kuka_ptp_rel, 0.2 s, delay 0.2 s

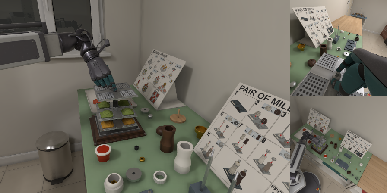R joints -44 94 31 -43 -89 124, 546 290 192, 43 17 -89, 31 -95 -3, 2, tips 15 32 122, 15 65 123, 7 33 70, -8 29 65, -16 31 56. Torso joints 688. Base. Camera 633 -399 452, 6 92 -40, 100 -4 4

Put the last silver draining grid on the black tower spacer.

PTP_REL {A1 0.06, A2 -0.23, A3 2.6, A4 -0.26, A5 -0.26, A6 -0.33}
GRIP(0.0)
